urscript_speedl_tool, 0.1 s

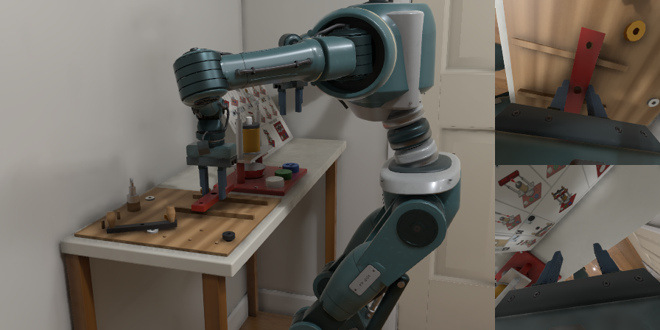R 130 303 1795, 0 100 0, 76 0 65, 59. L -93 412 1280, 1 100 0, -93 1 36, 32. Base. Camera 455, -1 26 97, 100 3 0

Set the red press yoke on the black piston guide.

speedl(in_tool([0.000, 0.000, 0.000, 0.00, 0.00, 0.00]), a=5) # right
rq_move(118) # right
speedl(in_tool([-0.069, -0.030, -0.151, 0.00, 0.00, 0.00]), a=5) # left
rq_move(255) # left
set_base([0.000, 0.000, 0.00])
